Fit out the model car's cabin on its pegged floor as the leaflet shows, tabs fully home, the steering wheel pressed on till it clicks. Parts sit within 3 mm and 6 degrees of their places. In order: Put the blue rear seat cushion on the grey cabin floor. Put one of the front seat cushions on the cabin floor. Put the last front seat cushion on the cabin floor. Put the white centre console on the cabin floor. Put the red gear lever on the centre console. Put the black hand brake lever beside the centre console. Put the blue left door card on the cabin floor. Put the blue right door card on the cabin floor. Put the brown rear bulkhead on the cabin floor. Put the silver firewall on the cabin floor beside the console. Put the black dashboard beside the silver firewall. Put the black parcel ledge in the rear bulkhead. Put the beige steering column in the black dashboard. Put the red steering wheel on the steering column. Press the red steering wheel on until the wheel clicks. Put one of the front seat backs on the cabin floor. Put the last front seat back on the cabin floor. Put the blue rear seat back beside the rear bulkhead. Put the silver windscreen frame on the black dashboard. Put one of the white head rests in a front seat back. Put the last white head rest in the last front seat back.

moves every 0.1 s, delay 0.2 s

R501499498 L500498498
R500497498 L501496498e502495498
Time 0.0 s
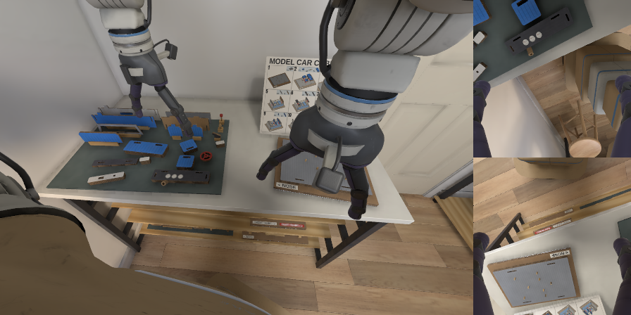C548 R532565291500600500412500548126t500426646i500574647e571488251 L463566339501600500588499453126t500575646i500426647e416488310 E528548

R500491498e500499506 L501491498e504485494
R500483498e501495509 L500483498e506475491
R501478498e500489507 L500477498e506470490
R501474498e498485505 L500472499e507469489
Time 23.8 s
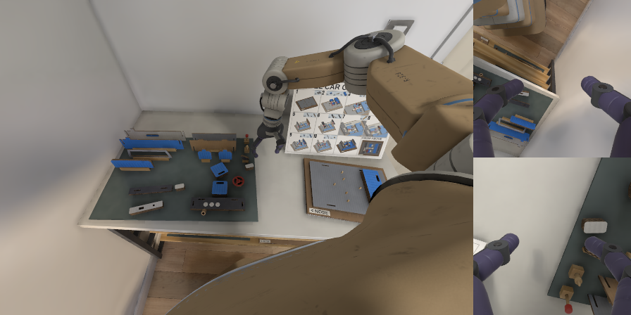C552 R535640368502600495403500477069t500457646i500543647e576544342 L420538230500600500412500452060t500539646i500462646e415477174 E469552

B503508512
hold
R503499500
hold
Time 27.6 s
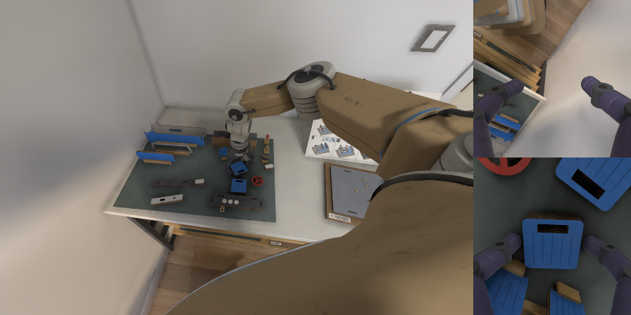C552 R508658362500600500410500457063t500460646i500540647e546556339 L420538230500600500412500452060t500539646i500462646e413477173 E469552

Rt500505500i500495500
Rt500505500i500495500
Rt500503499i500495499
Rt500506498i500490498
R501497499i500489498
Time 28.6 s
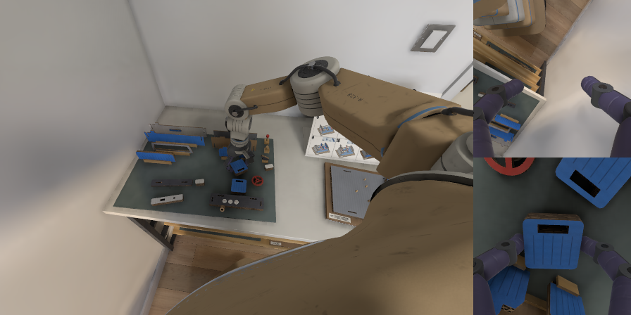C552 R508653362500600500410500457051t500466646i500534646e548553340 L420538230500600500412500452060t500539646i500462646e413477173 E469552

R501465499
R501475499
R500484499
hold
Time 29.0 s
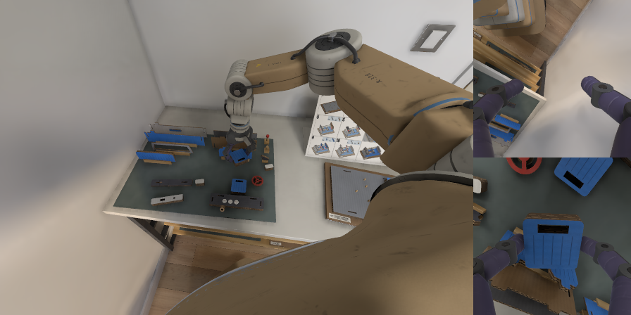C552 R508636362500600501410500457051t500466646i500534646e552542342 L420538230500600500412500452060t500539646i500462646e413477173 E469552

R501497499
hold
hold
hold
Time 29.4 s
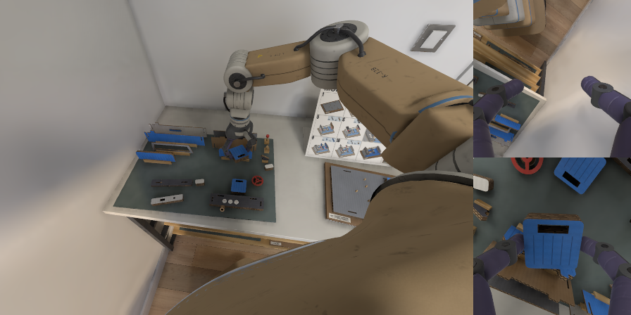C552 R508633362500600500410500457051t500466646i500534646e552540343 L420538230500600500412500452060t500539646i500462646e413477173 E469552

B497495495
B490486485
B484476476
B479468468
B474462461
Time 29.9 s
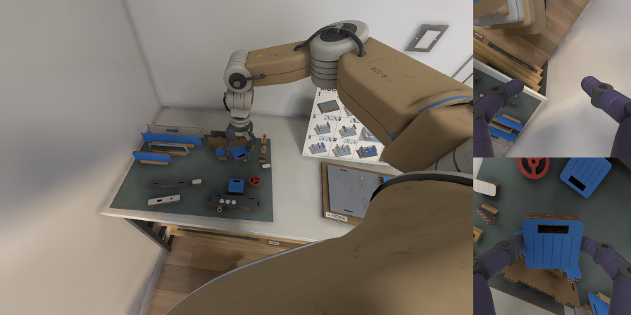C552 R509633362501600500410500457051t500466646i500534646e555540342 L420538230501600500412501452060t500539646i500462646e415477172 E469552

B471459458
B471459457
B473461460
B475464463
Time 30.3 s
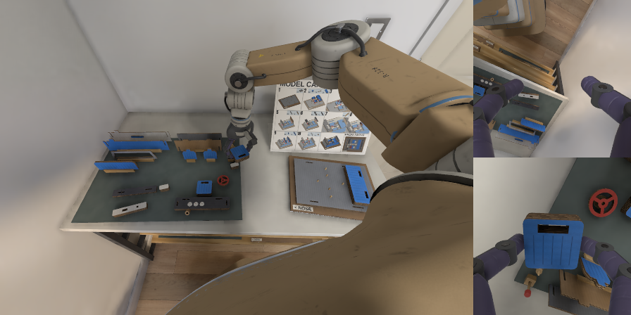C552 R508633362500600500410500457051t500466646i500534646e553540342 L420538230500600500412500452060t500539646i500462646e413477172 E469552

B481472471
B487480480
B494490491
hold
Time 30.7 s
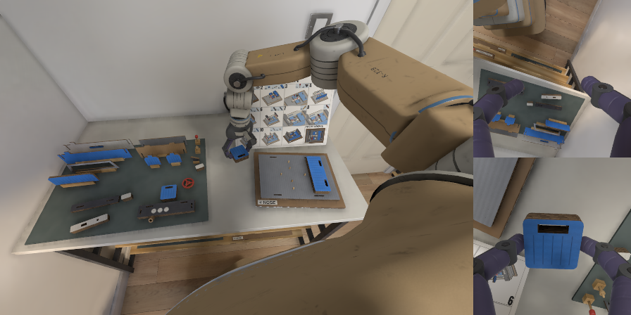C552 R507633362499600500410499457051t500466646i500534646e551540342 L419538230500600500412500452060t500539646i500462646e411477173 E469552

hold
hold
hold
hold
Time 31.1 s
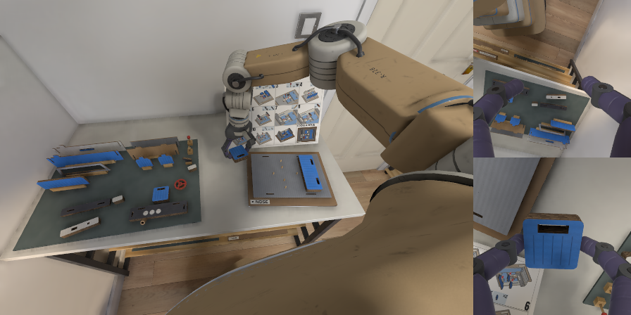C552 R508633362500600500410500457051t500466646i500534646e552540342 L419538230500600500412500452060t500539646i500462646e413477173 E469552

hold
hold
R512500500500492500500
R526502501500483500500
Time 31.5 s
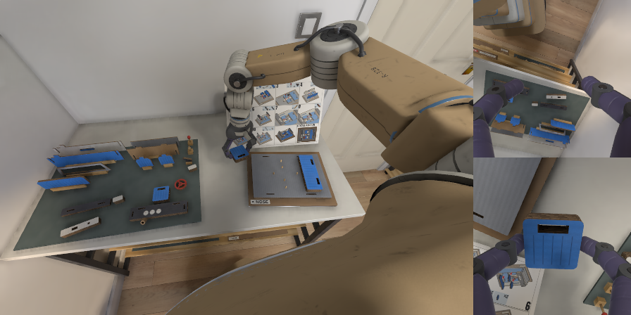C552 R508633362500600500410500457051t500466646i500534646e552540343 L420538230500600500412500452060t500539646i500462646e412477173 E469552

R541504502500473500500
R552506503500465500500
R557507503500462500500
R557507503499461500500
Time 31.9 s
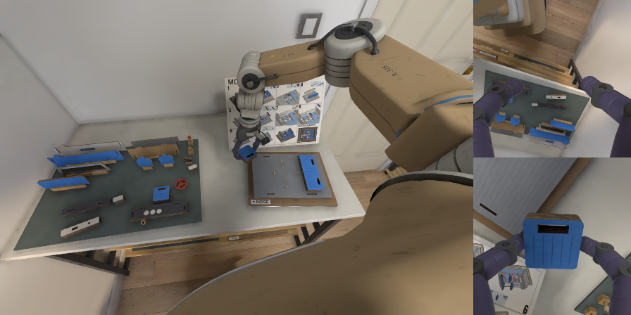C552 R518634363500600500422500437051t500466646i500534646e562539343 L420538230500600500412500452060t500539646i500462646e413477173 E469552

R555507503499462500500
R553509503500463500500
R540516502500472500500
R524522500500483500500
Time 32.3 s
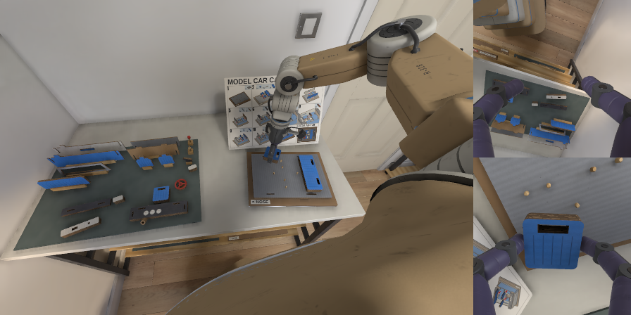C552 R542638364500600499470499405051t500466646i500534646e581538341 L419538230500600500412500452060t500539646i500462646e412477173 E469552

R511521500
R502514499501498500500
R499506499
hold
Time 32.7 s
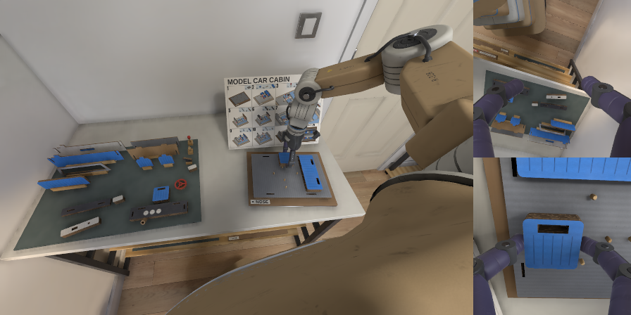C552 R554647365499600499498499400051t500466646i500534646e587542339 L419538230500600500412500452060t500539646i500462646e412477173 E469552

hold
hold
hold
hold
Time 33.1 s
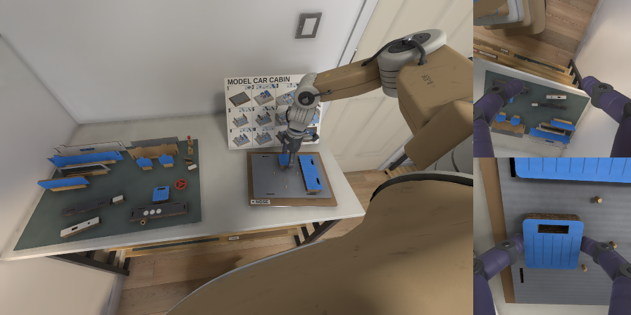C552 R554648365499600499499499400051t500466646i500534646e587543339 L419538230500600500412500452060t500539646i500462646e412477173 E469552

R500500498
R500502498
R500503499
R500503499
R500503499
R500503499
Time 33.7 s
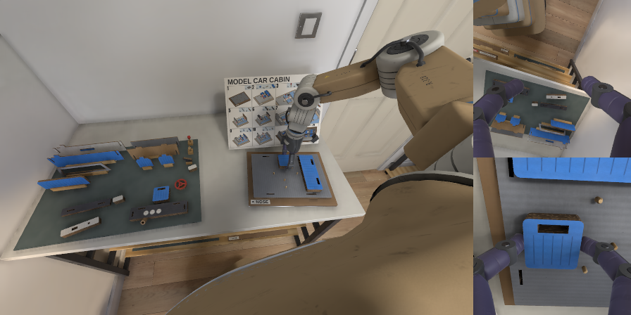C552 R554650365499600499499499400051t500466646i500534646e587544339 L419538230500600500412500452060t500539646i500462646e412477173 E469552

R500503499
R499503499
R499502499
R500498499
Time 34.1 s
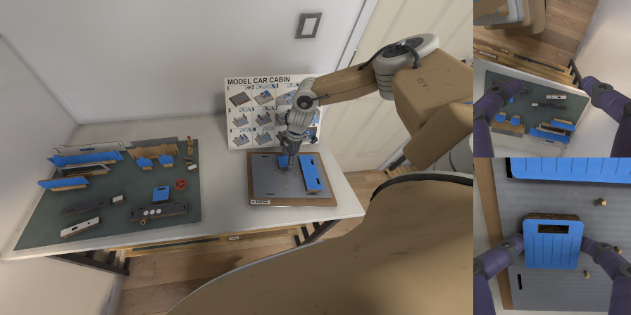C552 R555652365499600499499499400051t500466646i500534646e586545339 L419538230500600500412500452060t500539646i500462646e412477173 E469552

hold
R500499499
hold
hold
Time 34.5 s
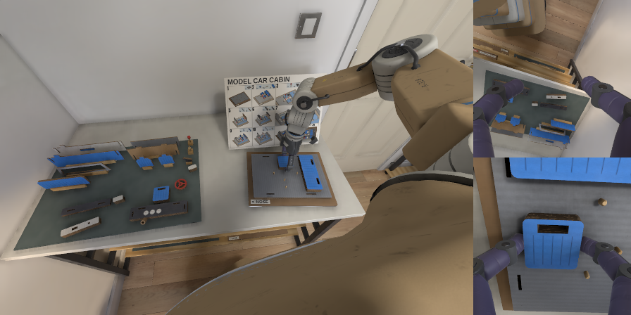C552 R554652365499600499499499400051t500466646i500534646e586545340 L419538230500600500412500452060t500539646i500462646e412477173 E469552

hold
Ri500491499
Rt500503500i500496500
Rt500499500i500501500
Rt500497500i500502500
Rt500495500i500504500
Rt500492500i500508500
Ri500507500
Rt500496500
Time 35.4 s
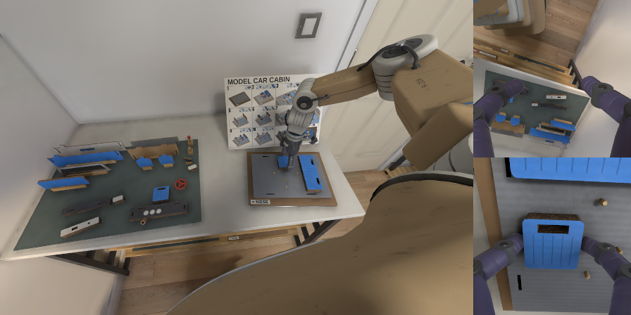C552 R554652365499600499499499400056t500463646i500536647e586545340 L419538230500600500412500452060t500539646i500462646e412477173 E469552

hold
R500491499
R500480499
R500476498
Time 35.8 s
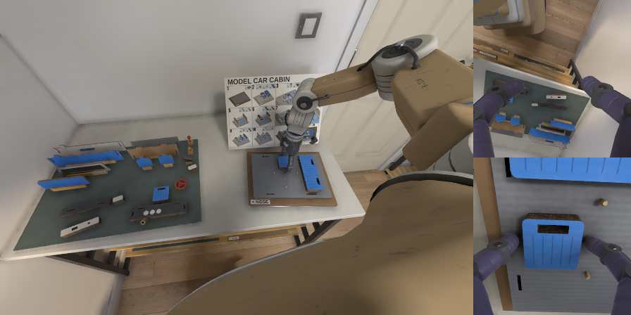C552 R554652365499600499499499400069t500457646i500542647e586545339 L419538230500600500412500452060t500539646i500462646e412477173 E469552

R501480498
R500488499
R500494499
hold
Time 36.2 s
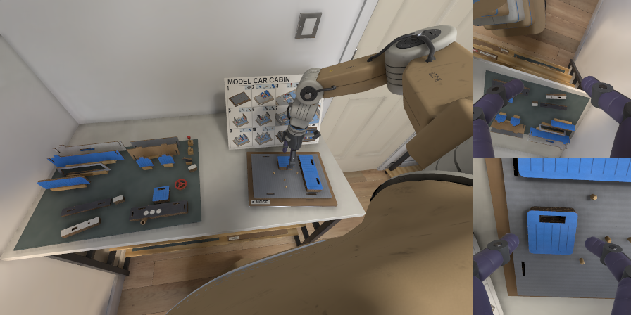C552 R555644365499600500499500400069t500457646i500543646e589541339 L419538230500600500412500452060t500539646i500462646e412477173 E469552

hold
R500499499
B501505507
B503516522
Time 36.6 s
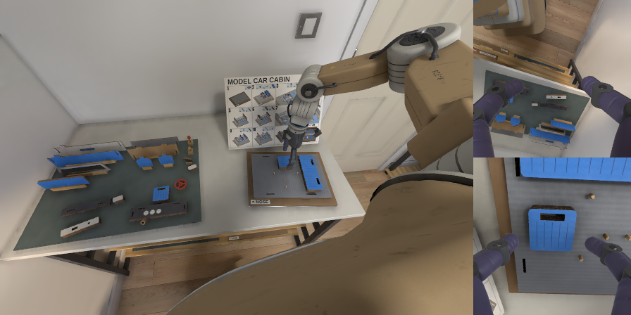C552 R555643365499600499499499400069t500457646i500543646e589540339 L419538230500600500412500452060t500539646i500462646e412477173 E469552

B505528538
B507538552
B507543559
B507543557
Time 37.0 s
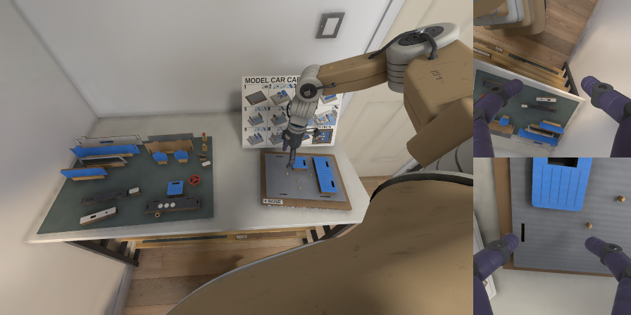C552 R553643364499600499499499400069t500457646i500543646e591540337 L418538230500600500412500452060t500539646i500462646e411477174 E469552

B506537550
B504526536
B502512517
hold
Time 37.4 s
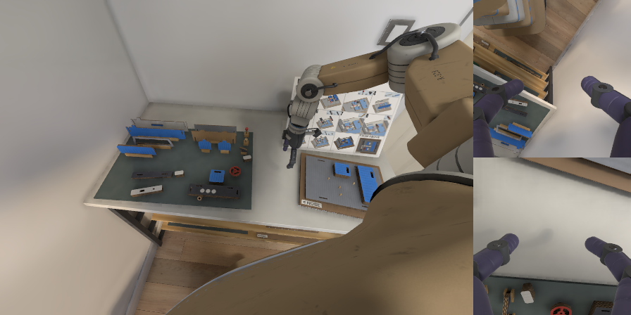C552 R555643365500600499499499400069t500457646i500543646e594540338 L420538230500600500412500452060t500539646i500462646e415477175 E469552

hold
hold
hold
hold
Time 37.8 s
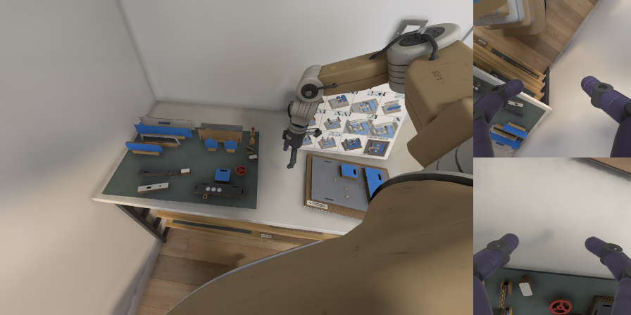C552 R554643365499600499499499400069t500457646i500543646e589540338 L420537230500600500412500452060t500539646i500462646e412477173 E469552

hold
hold
hold
hold
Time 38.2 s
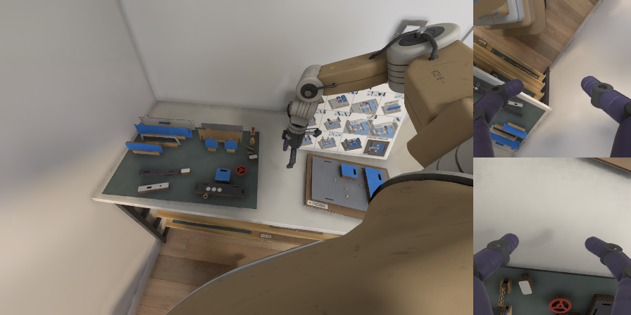C552 R555643365499600499499499400069t500457646i500543646e589540339 L419538230500600500412500452060t500539646i500462646e412477173 E469552

R489499497500493500500t500499500i500501500
R476499494500484500500
R460499491500474500500t500499500
R448499489501465500500
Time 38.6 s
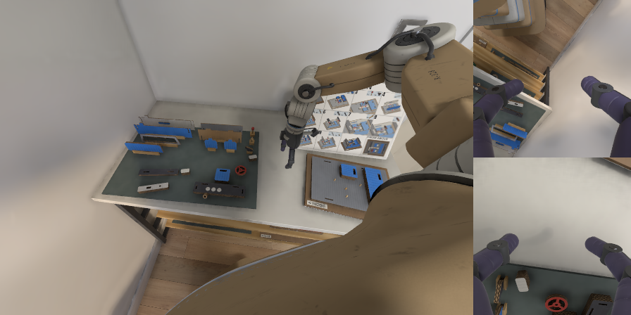C552 R551643364499600499506499400070t500456646i500543647e587540339 L419538230500600500412500452060t500539646i500462646e412477173 E469552

R441500488501461500500
R440500487500460500500
R440500487500460500500
R441500487500460501500e441498496
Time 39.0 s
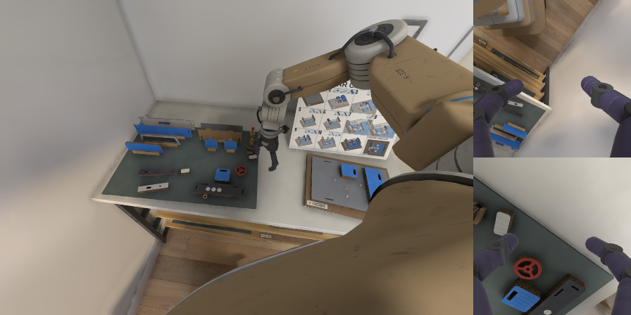C552 R529644360500600499556500417071t500456646i500543646e571541343 L419538230500600500412500452060t500539646i500462646e412477173 E469552

R442499488500460501500
R448500490501464500500
R458506491501472500500e460514485
R471511493501480501500e472519488
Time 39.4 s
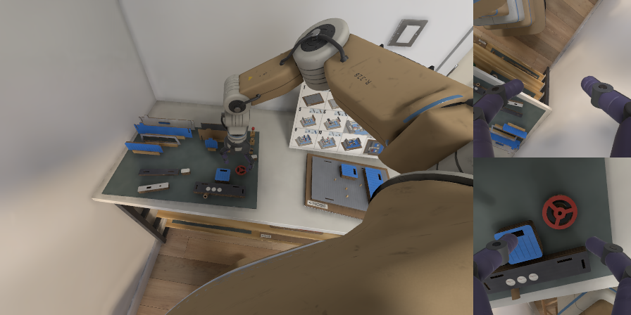C552 R503644356500600499593499464071t500456646i500543646e546540341 L420538230500600500412500452060t500539646i500462646e413477173 E469552

R485513496500489501500e484518491
R496511499500496501500e493513495
R501507499e499508498
Re499504500
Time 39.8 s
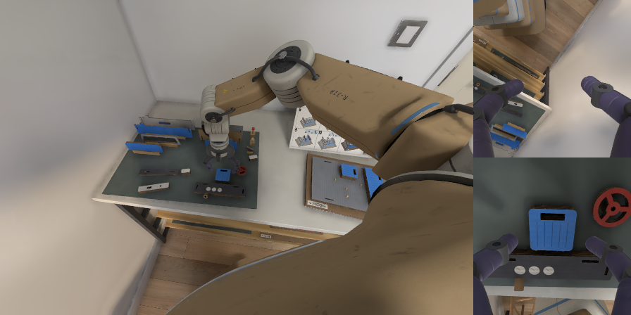C552 R492649354501600499599499489071t500456646i500543646e533546336 L420538230500600500412500452060t500539646i500462646e413477173 E469552

hold
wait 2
R501499500
R501503500
R501510499
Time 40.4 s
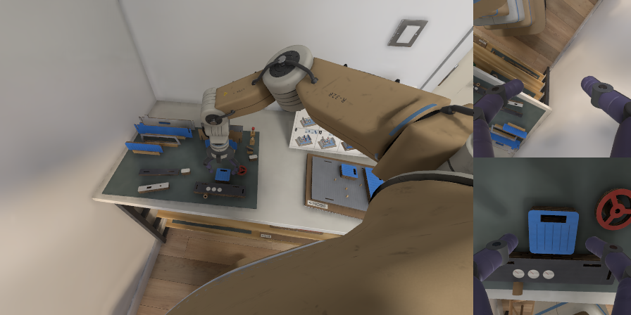C552 R492651354500600499599500489071t500456646i500543646e533548336 L420538230500600500412500452060t500539646i500462646e413477173 E469552

R501514499
R502513499501500500500
R501508499
hold
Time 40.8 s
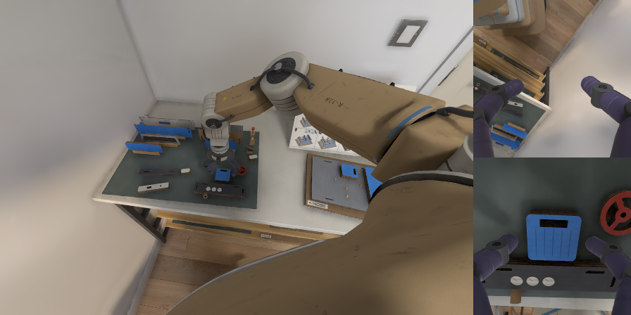C552 R492655354500600499599500489071t500456646i500543646e531551335 L420538230500600500412500452060t500539646i500462646e413477173 E469552

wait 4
R502499500
hold
hold
hold
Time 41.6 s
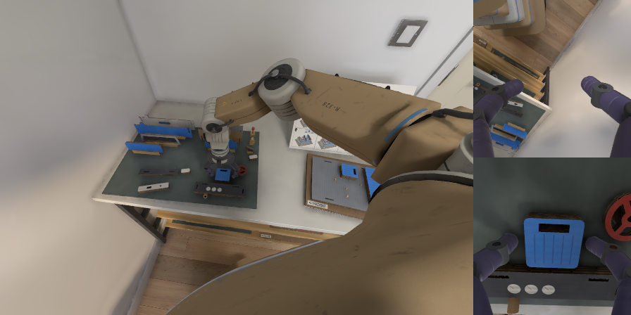C552 R492657354500600500599500489071t500456646i500543646e531553334 L420538230500600500412500452060t500539646i500462646e413477173 E469552

Rt500505500i500495500
hold
Rt500505500i500495500
Rt500505500i500495500
Rt500505500i500495500
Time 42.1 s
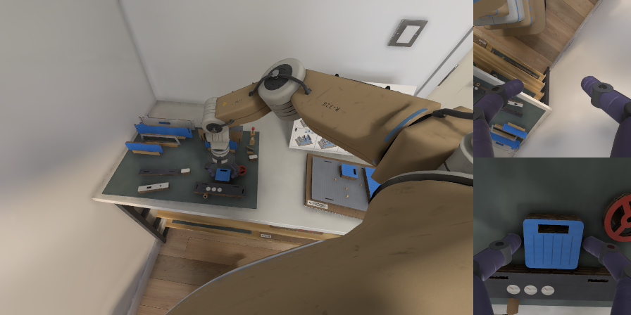C552 R492657354500600500599500489063t500460646i500540646e531553334 L420538230500600500412500452060t500539646i500462646e413477173 E469552

Rt500505500i500495500
Rt500505500i500495500
Rt500501500i500499500
Rt500504499i500494499
Rt500507498i500489498
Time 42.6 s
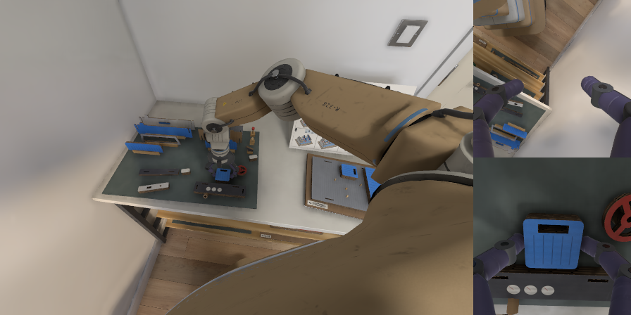C552 R492657354500600500599500489053t500465646i500535647e531553334 L420538230500600500412500452060t500539646i500462646e413477173 E469552

R501494499
R501485499t500507499i500489498
R502477499
R501472499
R501474499
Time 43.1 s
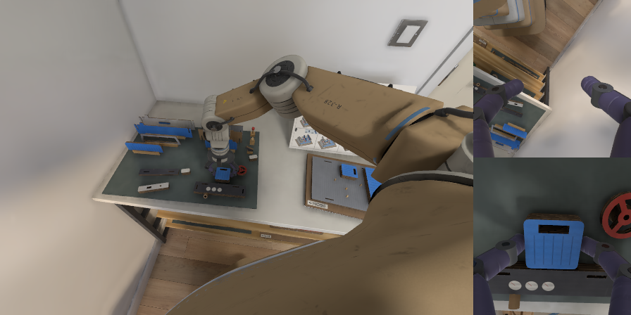C552 R492655354500600500599500489051t500467646i500534646e532551335 L420538230500600500412500452060t500539646i500462646e413477173 E469552

R501481499
R501488500
hold
hold
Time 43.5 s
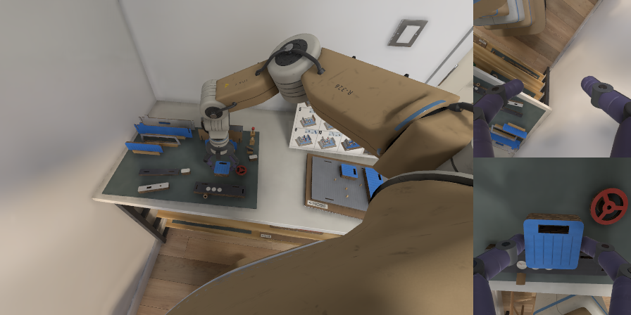C552 R492645354500600500599500489051t500466646i500534646e534544337 L420538230500600500412500452060t500539646i500462646e413477173 E469552

R502499499
hold
hold
B498497495
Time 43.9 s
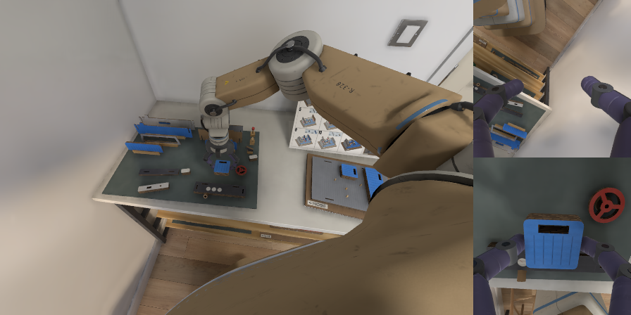C552 R492644354500600500599500489051t500466646i500534646e535543337 L420538230500600500412500452060t500539646i500462646e413477173 E469552

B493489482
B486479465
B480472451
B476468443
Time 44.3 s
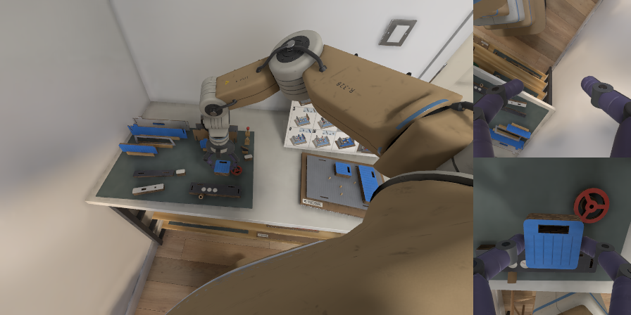C552 R493643354501600500599499489051t500466646i500534646e534543338 L420538230501600500412501452060t500539646i500462646e414477172 E469552

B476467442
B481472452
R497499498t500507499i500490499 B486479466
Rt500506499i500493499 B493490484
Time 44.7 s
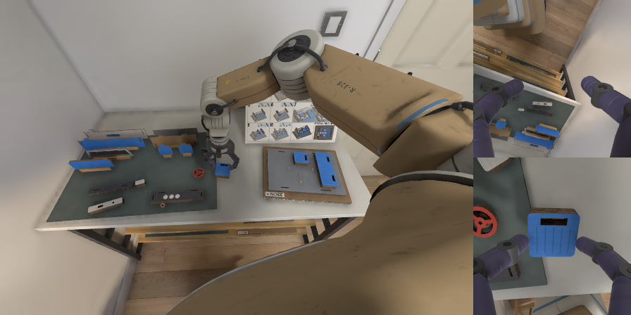C552 R492643354500600500599500489042t500470645i500529645e530543338 L420537230500600500412500452060t500539646i500462646e411477170 E469552

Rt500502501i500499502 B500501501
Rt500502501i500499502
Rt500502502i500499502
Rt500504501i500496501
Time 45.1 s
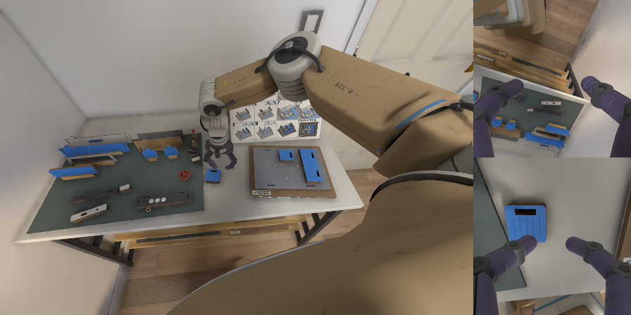C552 R491644354500600500599500489030t500476645i500522646e534543337 L419538230500600500412500452060t500539646i500462646e412477173 E469552

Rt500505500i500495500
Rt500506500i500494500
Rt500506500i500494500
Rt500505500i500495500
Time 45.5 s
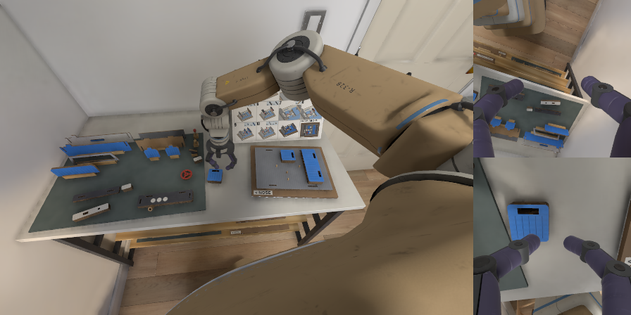C552 R492644354500600500599500489022t500480646i500519647e534543337 L420538230500600500412500452060t500539646i500462646e412477173 E469552

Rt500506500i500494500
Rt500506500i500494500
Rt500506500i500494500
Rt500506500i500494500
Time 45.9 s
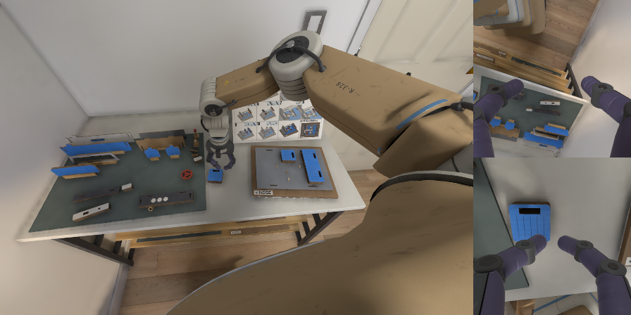C552 R492644354500600500599500489009t500487646i500513647e535543337 L420538230500600500412500452060t500539646i500462646e413477173 E469552

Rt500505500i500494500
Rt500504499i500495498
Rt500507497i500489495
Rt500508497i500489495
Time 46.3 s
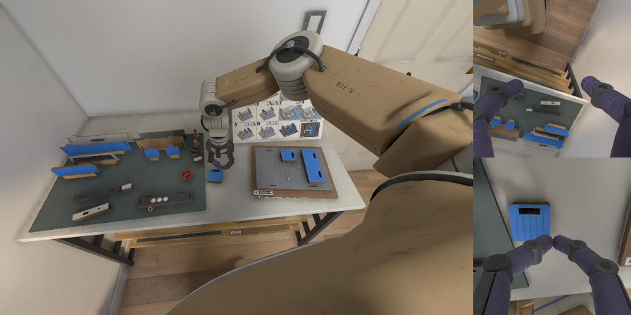C552 R492644354500600500599500489000t500493647i500507648e535543337 L420538230500600500412500452060t500539646i500462646e413477173 E469552

Rt500505498i500493497
R500499499500506500500t500498500i500500499
R499499499500514500500t500481501i500518501
R498499499500520500500t500466500i500532500
R496500500500524500500i500535500
R496500500500527500500t500478498
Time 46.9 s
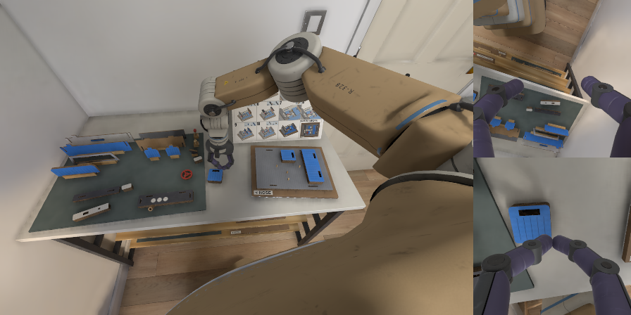C552 R492644354500600500598500479003t500490647i500509647e534544337 L420538230500600500412500452060t500539646i500462646e413477173 E469552

R496499499500527500500t500490499
R497500499500526500500
R497500499500527500500
R496500500501527500500
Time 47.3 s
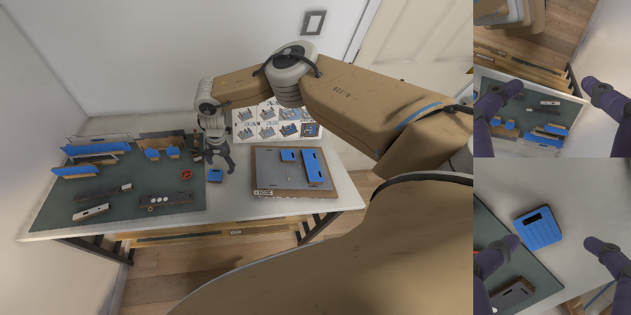C552 R489644354500600500582500443069t500457646i500542647e533547336 L420538230500600500412500452060t500539646i500462646e413477173 E469552

R497500500501526500500
R497499499500526500500
R497499499500527500500
R496500499500527500500
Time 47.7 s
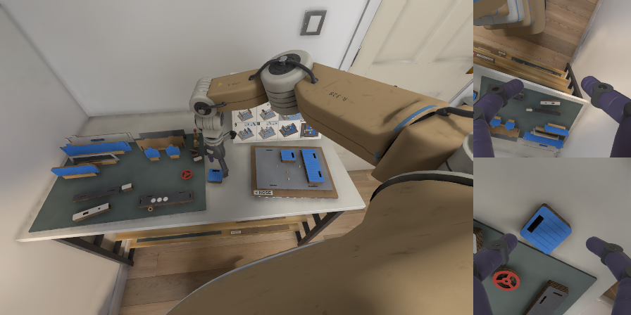C552 R487645354500600500553500415072t500456646i500544647e531550335 L420538230500600500412500452060t500539646i500462646e413477173 E469552

R497500499500527500500
R497506499500524501500
R498514499501521500500
R499516500501515500500
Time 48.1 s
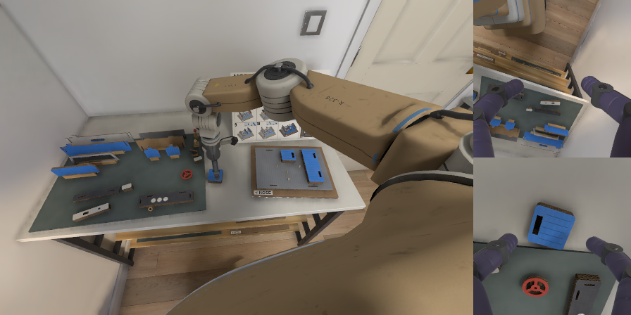C552 R485645354501600500514500401072t500456646i500544647e528552333 L420538230500600500412500452060t500539646i500462646e413477173 E469552

R500513499
R501507499500501501500
R501502499
hold
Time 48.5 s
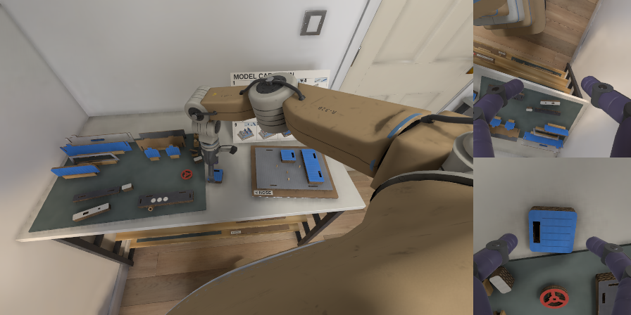C552 R484651354501600500492500400072t500456646i500544647e525557329 L420538230500600500412500452060t500539646i500462646e413477173 E469552

hold
R502506500
R502513500
R502514499
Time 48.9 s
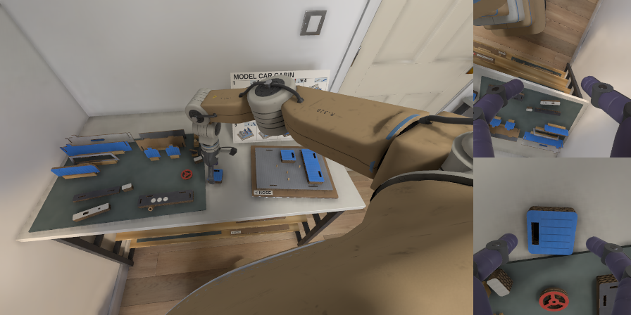C552 R484652354500600500492500400072t500456646i500544647e525558329 L420538230500600500412500452060t500539646i500462646e413477173 E469552

R502510499
R502505499
hold
hold
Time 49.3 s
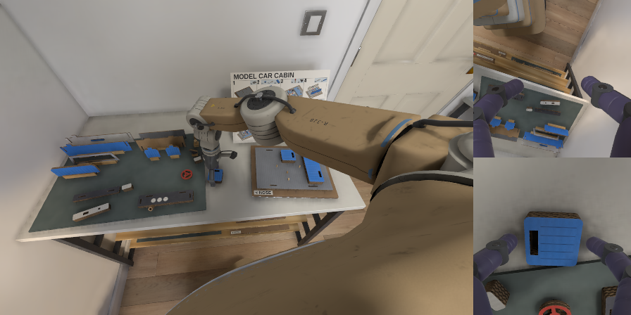C552 R484658355500600500492500400072t500456646i500544647e521562325 L420538230500600500412500452060t500539646i500462646e413477173 E469552

hold
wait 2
R503498498
hold
hold
